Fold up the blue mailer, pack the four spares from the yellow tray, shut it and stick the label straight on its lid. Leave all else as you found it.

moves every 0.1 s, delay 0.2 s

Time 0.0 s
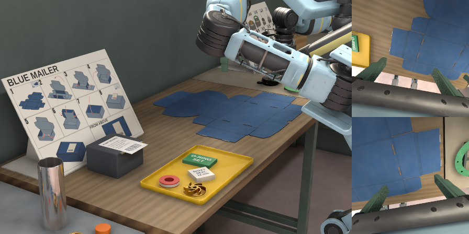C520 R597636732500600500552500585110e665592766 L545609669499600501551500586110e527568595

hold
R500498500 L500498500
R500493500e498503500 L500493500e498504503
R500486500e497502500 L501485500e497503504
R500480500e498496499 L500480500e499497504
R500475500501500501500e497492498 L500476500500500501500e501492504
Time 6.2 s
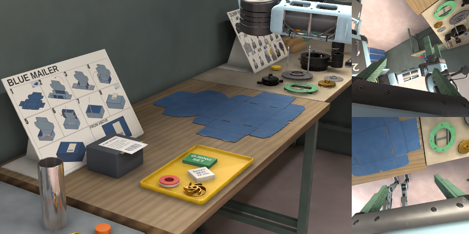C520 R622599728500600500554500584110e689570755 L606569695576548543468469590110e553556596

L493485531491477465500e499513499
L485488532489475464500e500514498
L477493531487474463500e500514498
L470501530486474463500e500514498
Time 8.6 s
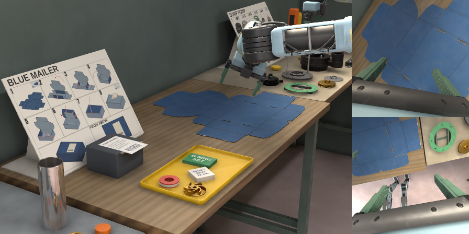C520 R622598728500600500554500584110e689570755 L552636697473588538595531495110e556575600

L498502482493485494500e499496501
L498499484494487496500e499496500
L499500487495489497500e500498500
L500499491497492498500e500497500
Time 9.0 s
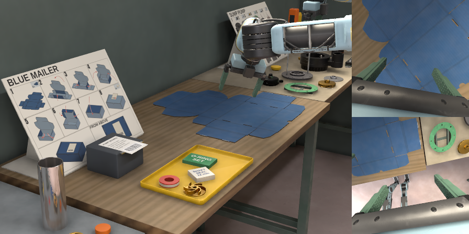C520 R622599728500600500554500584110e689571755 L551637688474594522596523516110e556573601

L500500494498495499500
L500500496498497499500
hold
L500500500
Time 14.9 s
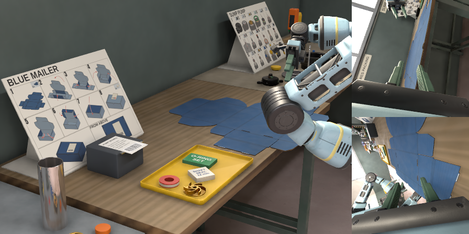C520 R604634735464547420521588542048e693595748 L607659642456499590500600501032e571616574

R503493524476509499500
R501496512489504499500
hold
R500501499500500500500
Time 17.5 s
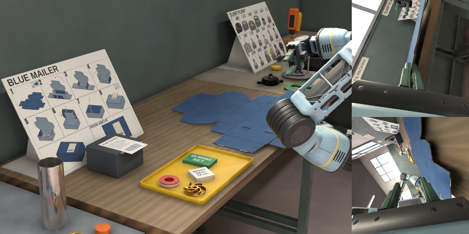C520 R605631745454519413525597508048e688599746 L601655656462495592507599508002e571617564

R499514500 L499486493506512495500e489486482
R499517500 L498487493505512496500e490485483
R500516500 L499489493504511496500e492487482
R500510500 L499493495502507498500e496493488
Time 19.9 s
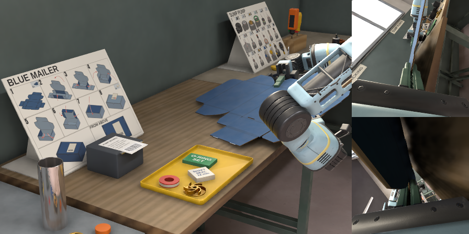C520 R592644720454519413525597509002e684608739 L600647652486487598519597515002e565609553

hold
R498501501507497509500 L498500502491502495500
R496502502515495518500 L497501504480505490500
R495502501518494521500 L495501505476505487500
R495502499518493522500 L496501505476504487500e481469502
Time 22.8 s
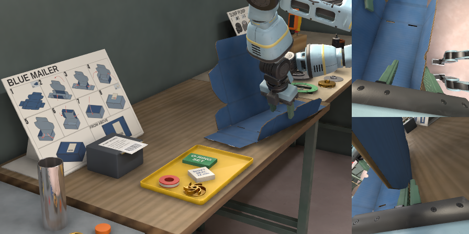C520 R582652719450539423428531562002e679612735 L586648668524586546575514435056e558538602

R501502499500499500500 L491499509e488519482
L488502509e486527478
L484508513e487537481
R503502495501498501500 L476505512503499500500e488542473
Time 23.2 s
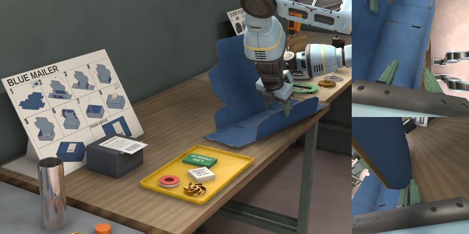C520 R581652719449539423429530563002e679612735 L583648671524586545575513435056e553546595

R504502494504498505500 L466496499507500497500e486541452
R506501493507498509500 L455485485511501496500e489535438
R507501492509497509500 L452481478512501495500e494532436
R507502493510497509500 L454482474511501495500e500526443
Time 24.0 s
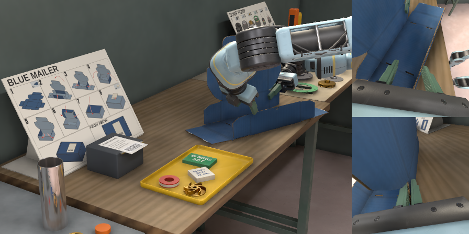C520 R584652716440540431425502566005e690614735 L553641657533573559575518436056e549571555

R502502499500498500500 L464502504493500492500e498505527
L467501516492500491500e497504545
L481507517494500493500
L499517513
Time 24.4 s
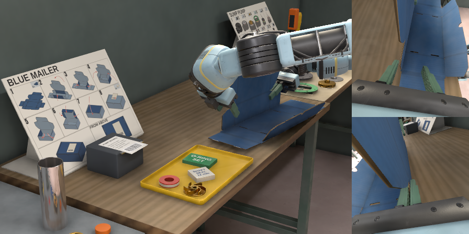C520 R584652716441540430424500565002e690614735 L538642657542574553576504435055e549574564

L510523510
L512524509
L516519501502500504500
L524512491506500508500e499499471
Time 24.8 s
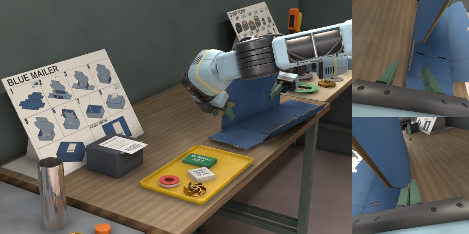C520 R585652716441540430424500565002e690614735 L540650662544574551576500435055e550580572

L529506486508499510500e499494464
L532504488507499508500e500494470
L534501499505500505500e499494486
L534501510503501502500e498495504
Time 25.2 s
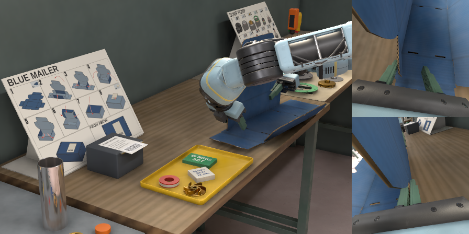C520 R585652716442540430423500564002e690614735 L551654658534573559575516436056e550578559

L529500522
L523500528
L514500522
L506500510
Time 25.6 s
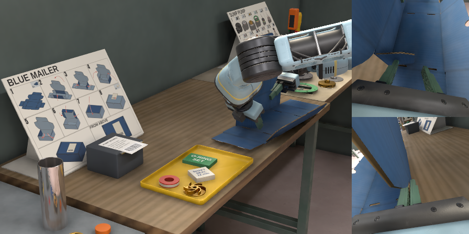C520 R585652716441540430423500564002e690614735 L564654665533572561575520437055e549577565

hold
hold
hold
hold
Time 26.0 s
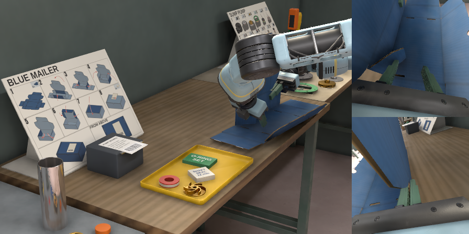C520 R585652716441541430424500565002e690614735 L565654668533573560575519436055e549577568

L499500501
hold
hold
L502491485493488495460
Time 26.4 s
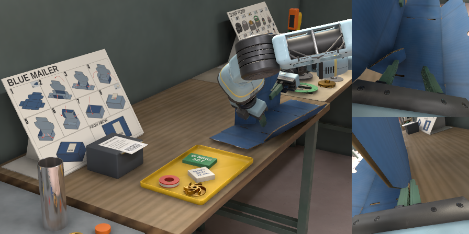C520 R585652716441541430424500565002e690614735 L565654668533573560575519436055e549577568

L505482471486477490460e493445494
L505477466485473488460e496433499
L506481468486475488462e501438505
L506484471487478489500e505446508
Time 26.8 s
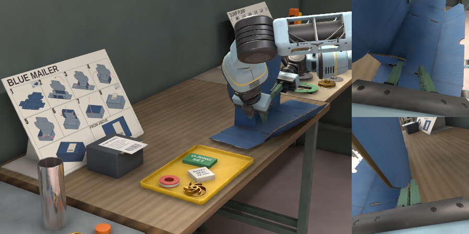C520 R585652716441541430424500565002e690614735 L567648658525578557590502457023e547558566

L505484472487479490500e507455504
L506486474487479490500e506470493
L509491477488480490500e503488486
L511495480489480491500e501496485
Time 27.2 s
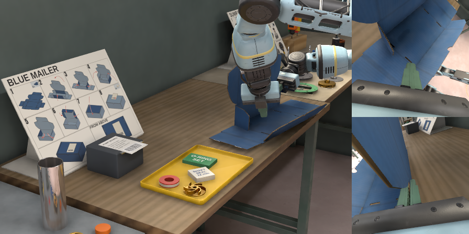C520 R585652716441541430424500565002e690614735 L569641646520584550598482491000e550539567

L514499481488480491500e500502487
L515497482488479490500e499508480
L522501478485473487500e498523476
L527508473481467485500e497537474
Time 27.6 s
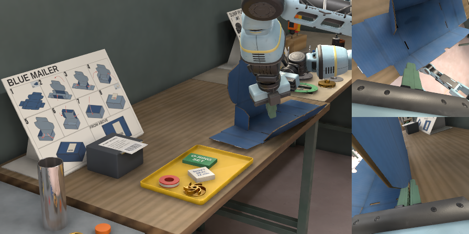C520 R585652716441541430424500565002e690614735 L575639638518589541592470524000e550539559

L518521481483469487500e497546484
L507538492487476489500e497551496
L492535506493486494500e498541504
L479522516
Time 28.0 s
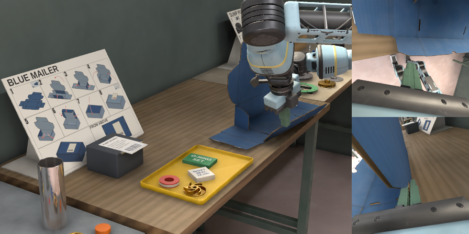C520 R585652716441541430424500565002e690614735 L582649630522594527566465567000e549558552

L474507521502500502500
L473496524504500504500
L478491529505500505500
L485490534505500506500
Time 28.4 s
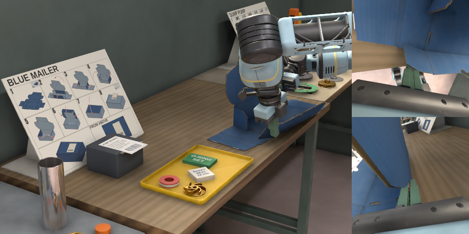C520 R585652716441541431424500565002e690614736 L572653637519594529563466570000e548563556

L494490537505500506500e498496526
L504493536505500506500e499497529
L515496532e501502530
L521497526502500503540e502503527
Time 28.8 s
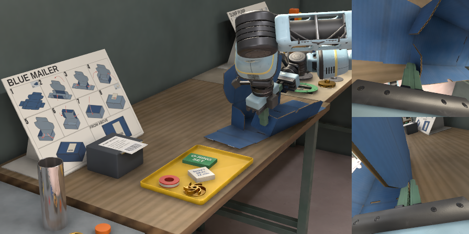C520 R585651716440540431424500566002e691614735 L570649652511593535566466567000e547562567

L509482508502497512540
L491464490502494524540
L480468488504492533540
L479486494504491536540
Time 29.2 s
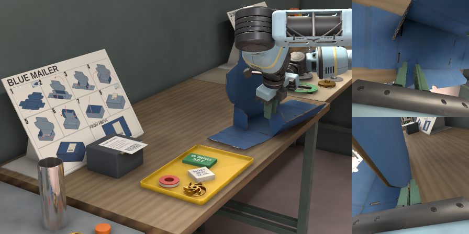C520 R585651716441540430424500565002e690614735 L573641656492592538569478569031e548558572

L485506499504493527534e503515526
L492524501502496513500e503521518
L496536500e503526510
L498538500e503526506
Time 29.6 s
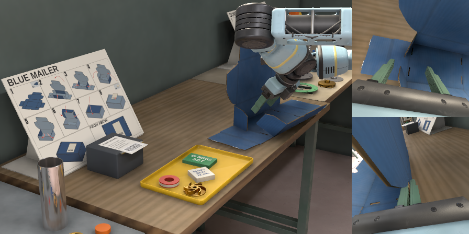C520 R585651716441540430424500565002e690614735 L566642655455580540566499575080e549563580

L499536500e503524505
L499529501e504520504
L496519504e503511504
L489507511e502502505
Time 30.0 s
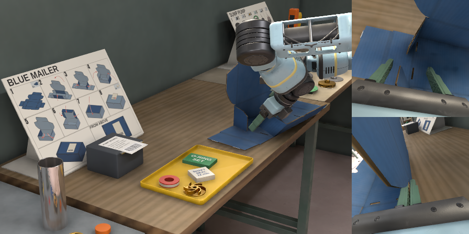C520 R585652716441541430424500565002e690614735 L566657656454580540566500575080e550573582

L485505516e501500508
L483506519500500500464e502501510
L485508520e503504512
L487509521501499501460e505506514
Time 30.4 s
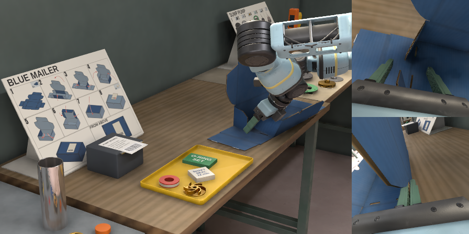C520 R585652716441541431424500565002e690614735 L560657661456581539566500575080e550572585

L493508516501499502460
L499504509501500502460
L500504505501500501460
L500503504501499501460
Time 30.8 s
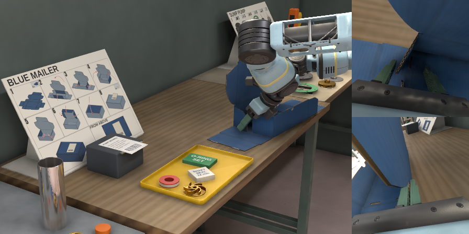C520 R585652716441541430424500565002e690614735 L557659667456581539566500575052e552572589

L499503503501499501462
L499503501
hold
hold
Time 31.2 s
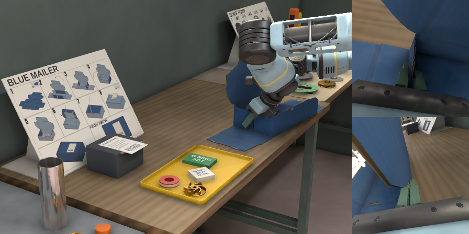C520 R585651716441540430424500565002e690614735 L556658668454580538565501576003e552572589

hold
hold
R499502499501500500540 L501502502
R501503500502500499540 L500501502
R512502508509500493540
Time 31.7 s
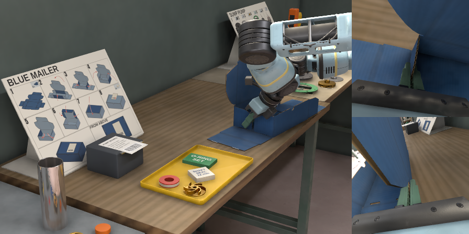C520 R585652716441541431424500565010e690614735 L556658668455580539565500576002e552573589

R525503518517500487531
R532504523521501484500 L499501500
R533505520521501484500
R529505504518501494500
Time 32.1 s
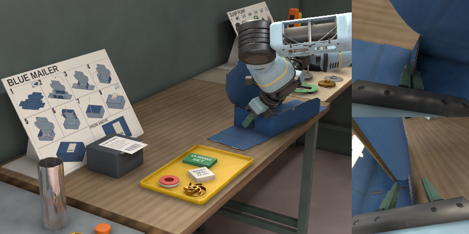C520 R594653722449563442424499565056e697606742 L556658668455580539566500575002e552572589

R524507486513500506500e532488505
R518506474508500509500
R510502470504500506500
R499501468502499503500
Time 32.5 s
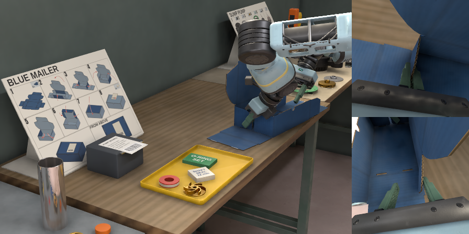C520 R605655719447574458426484565056e709599745 L556658668455580540566500575002e552572589

R489501468
R480501472
R478497479501500498500
R493483493510502489500
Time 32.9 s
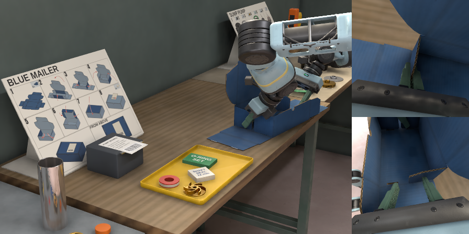C520 R601656706445573459426481564056e705604743 L556658668455580539566500575002e552572589

R512467507519504480540
R527461517522508476540
R537465518519512476539
R547478515511517481500
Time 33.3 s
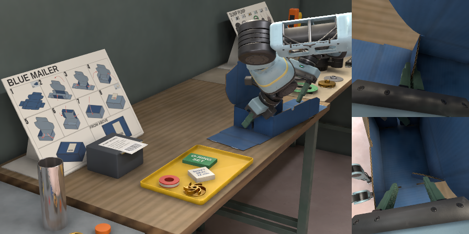C520 R604644707463591480426485565075e695599746 L556658668455580539566500575002e552572589

R554494511502522488500
R541511506498517495500
R517524502499507499500
R499530499501501500500
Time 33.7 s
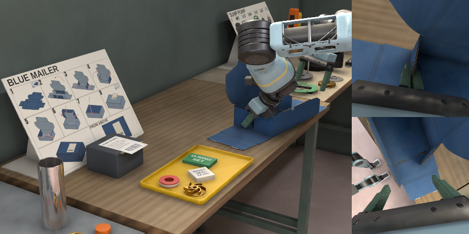C520 R623640711478597495443492582100e703593749 L556658668455580539566500575002e552573589

R494531499502500501500 L499501500
R486521504503498502500
R474508512505496504478
R465499509507492505500
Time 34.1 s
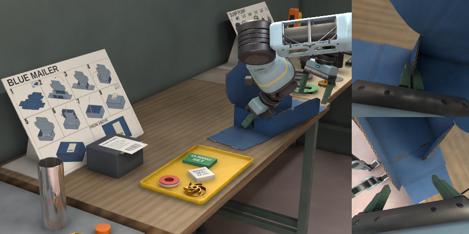C520 R621652712476597497443488582100e703598746 L556658668455580539566500575002e552573589

R463498499507488504500
R466502490511488499500
R473507483517491491500
R483506485515494491500
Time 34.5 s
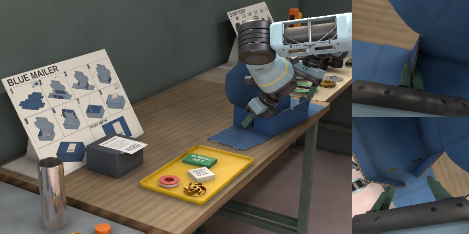C520 R606652712473596505432477570078e689602744 L556658668454580539565500576002e552573589

R493502492
hold
R501501499500501500500
R500501499
